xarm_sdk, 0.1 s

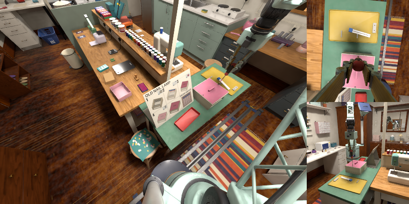R 867 60 1076, 0 0 -100, -47 -88 0, 31. Base. Camera 41 245 1565, 48 27 -84, 50 -87 0
arm.set_servo_cartesian([867.0, 59.8, 1076.4, -179.9, 0.0, -27.8])
arm.set_gripper_position(151)
base.move(0.0, 0.0, 0.0)

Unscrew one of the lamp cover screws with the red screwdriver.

arm.set_servo_cartesian([866.6, 58.4, 1076.3, -179.9, 0.0, -48.2])
arm.set_gripper_position(0)
